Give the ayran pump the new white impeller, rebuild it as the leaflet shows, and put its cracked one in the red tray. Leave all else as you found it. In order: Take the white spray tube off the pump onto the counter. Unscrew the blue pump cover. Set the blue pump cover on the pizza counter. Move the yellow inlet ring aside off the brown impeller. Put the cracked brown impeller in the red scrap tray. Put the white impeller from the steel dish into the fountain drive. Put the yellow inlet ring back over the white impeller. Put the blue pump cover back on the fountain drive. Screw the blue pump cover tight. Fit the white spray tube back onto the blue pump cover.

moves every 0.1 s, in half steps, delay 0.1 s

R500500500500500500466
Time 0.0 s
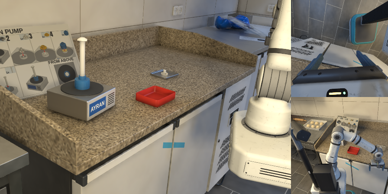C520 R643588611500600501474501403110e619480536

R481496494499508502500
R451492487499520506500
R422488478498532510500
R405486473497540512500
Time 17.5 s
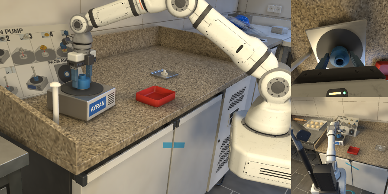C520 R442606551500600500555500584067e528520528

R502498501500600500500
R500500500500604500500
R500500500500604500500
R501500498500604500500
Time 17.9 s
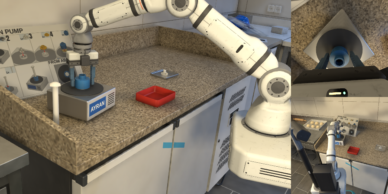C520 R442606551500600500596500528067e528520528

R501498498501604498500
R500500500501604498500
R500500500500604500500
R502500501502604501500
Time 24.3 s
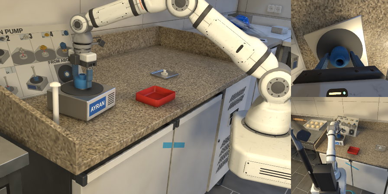C520 R442606551500600500564500423067e528519528

R499500502500606500500
R500500500500604500500
R500500500500604500500
R500498500500606500500
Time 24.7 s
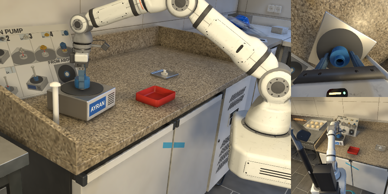C520 R442606551500600500493500400067e528520528

R500498500500606500500
R500500500501606498500
R500500500501606498500
R501500498500604500500
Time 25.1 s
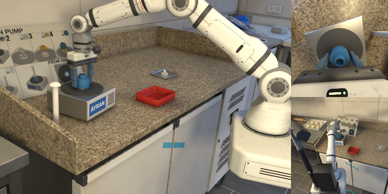C520 R442606551500600500425500434067e528520528

R503500499502604501500
R502498501502598501500
R500500500500564500500
hold
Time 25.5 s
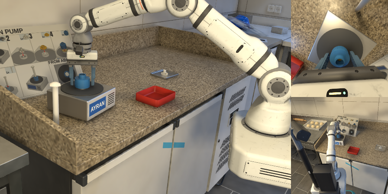C520 R442606551500600500400500499067e528520528

R500500500
R500498500500500500460
R500498500500500500460
R500500500500500500460
hold
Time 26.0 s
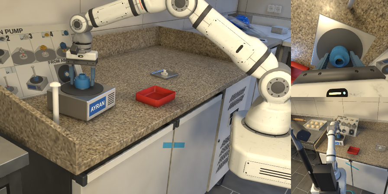C520 R442606551500600500400500503067e528520528

R500500500500500500460
R500500500500500500490
R500500500500500500490
R500500500500500500490
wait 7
R500502500
hold
hold
R500502500500458500500
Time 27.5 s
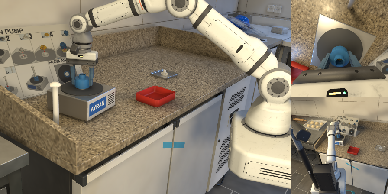C520 R442606551500600500400500503056e528520528

R500502500500416500500
R500500500500396500500
R500500500500394500500
R500502500498394499500
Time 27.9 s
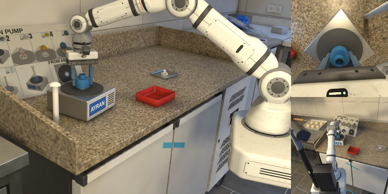C520 R442606551500600500414500449056e528520528

R500502500498396499500
R500502500498396499500
R502502501498396499500
R502502501498396499500
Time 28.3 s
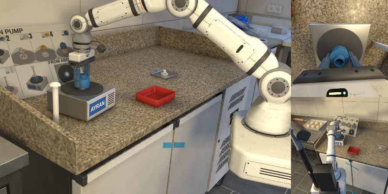C520 R442605551500600501473501404056e528520528

R502502501498396499500
R502502501498396499500
R502500501498396499500
R502500501498396499500
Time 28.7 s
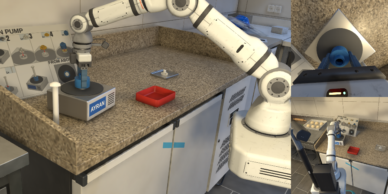C520 R442605551499600501555501416056e528519528

R502500501499396497500
R502502501499396497500
R502502501499396497500
R501502503499396497500
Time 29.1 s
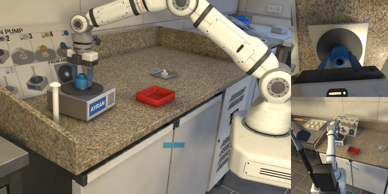C520 R442605551499600500597501476056e529519528

R501502503499396497500
R501502503499396497500
R501500503499402497500
R499498502501438498500
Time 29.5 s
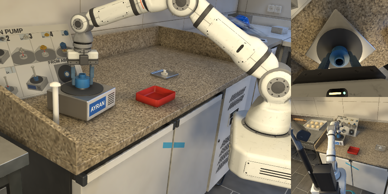C520 R442605551500600499588500548056e528519528

R499494502500476500500
hold
hold
R500498500
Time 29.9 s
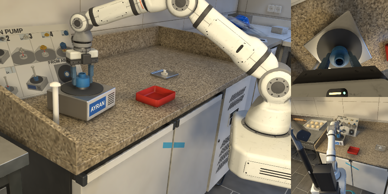C520 R442605551500600499582500557056e528519528

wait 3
R500470500
R502444501
R507438499
R515456496
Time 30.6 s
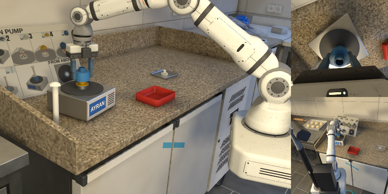C520 R443596551500600500582501557056e530516528

R530476492
R550490485
R575496479
R592498475
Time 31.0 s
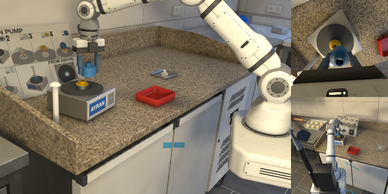C520 R453593548500600500582501557056e539506525

R587502477501500498500
R572512482
R565536483
R567560482
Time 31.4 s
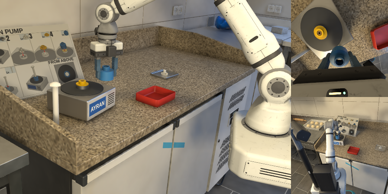C520 R467595545500600500582500557056e547498523

R565580481
R558590484
R545590487
R535584491
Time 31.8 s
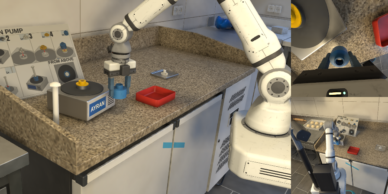C520 R481614541500600500582500557056e549496522

R520574496
R507566499
R502548501
R501532498
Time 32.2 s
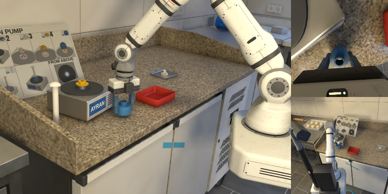C520 R483628540501600500582500557056e544501524

R501514498
hold
hold
R501506498501500498518
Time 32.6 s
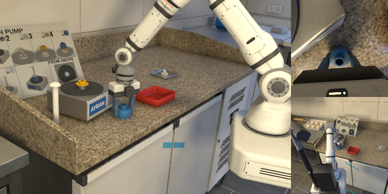C520 R484629540500600500582500557056e543501524

hold
hold
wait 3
R500506500
hold
